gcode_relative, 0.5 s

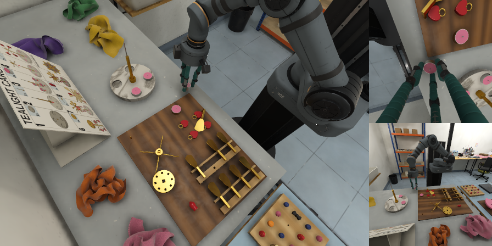R 314 -327 44, 11 3 -99, 88 47 11, 37. Base. Camera 703 23 700, -35 -29 -89, -75 66 8

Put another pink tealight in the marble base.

G91 G1 X51.6 Y-92.2 Z23.9 A-8.2 B0.4 C46.9 S27.4
